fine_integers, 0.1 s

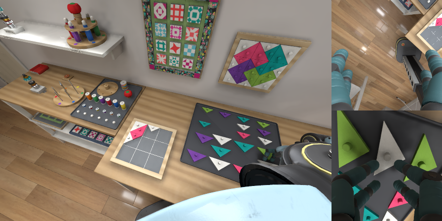R 119 -547 51, 4 9 -99, -91 42 0, 21, tips 19 -19 131, 19 19 131, -19 19 131, -19 -19 131. L 472 390 553, 0 0 -100, 0 -100 0, 112, tips 19 66 131, 19 -66 131, -19 -66 131, -19 66 131. Base. Head -21 52. Camera 122 -28 686, 57 -22 -79, -36 -93 0
11935,-54691,5104,-16411,25738,864,2115,1851,-1868,13114,1857,1867,13136,-1857,1866,13073,-1857,-1865,13077,47195,38988,55279,-31408,10,37,11170,1857,6609,13105,1857,-6609,13104,-1857,-6609,13103,-1857,6612,13102,0,0,0,-3684,9082

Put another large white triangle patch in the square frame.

11804,-54747,3657,-16408,25738,868,2120,1851,-1863,13117,1857,1887,13144,-1857,1795,13064,-1857,-1809,13067,47193,38973,55285,-31413,8,20,11170,1857,6609,13105,1857,-6609,13104,-1857,-6609,13103,-1857,6612,13102,-21,-8,-2,-3680,9080
